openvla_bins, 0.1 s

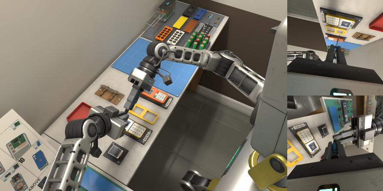R -48 35 722, -46 89 3, -30 -12 -95, 16. L -68 69 717, 40 -9 91, -83 -45 32, 10. Base. Camera 759, 3 -61 -79

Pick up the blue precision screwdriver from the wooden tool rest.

128 128 128 128 128 128 0 128 128 128 128 128 128 0 128 128 128
